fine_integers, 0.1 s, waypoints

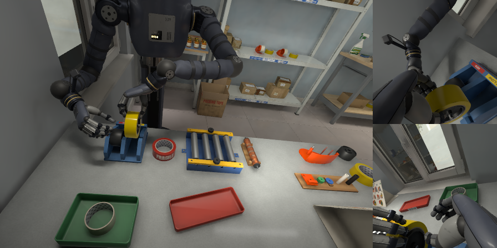R 479 -254 183, 17 88 -45, 98 -18 1, 34, tips 15 22 125, 21 71 126, 4 71 126, -13 72 122, -28 74 109. L 440 -169 195, 31 -18 -93, 33 94 -7, 38, tips 16 -17 124, 20 -70 125, 4 -70 125, -12 -70 121, -28 -68 109. Base. Camera 1033 -193 628, -72 32 -62, 30 94 14
47908,-25352,18312,-17087,-14288,-10567,3445,1492,2189,12462,2079,7125,12593,425,7143,12570,-1299,7195,12173,-2806,7358,10927,43971,-16941,19549,4529,27577,-1820,3831,1598,-1703,12430,2030,-7019,12544,404,-7050,12518,-1226,-7027,12149,-2784,-6788,10911,0,0,0

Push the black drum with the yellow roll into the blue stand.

47900,-25305,18334,-17089,-14299,-10570,3469,1476,2203,12462,2076,7133,12591,427,7095,12566,-1296,7202,12170,-2804,7376,10928,43863,-17243,19677,4558,27527,-1820,2398,1608,-3747,12019,2092,-5765,12294,375,-6582,12363,-1179,-6701,12049,-2777,-6772,10909,16,-1,3
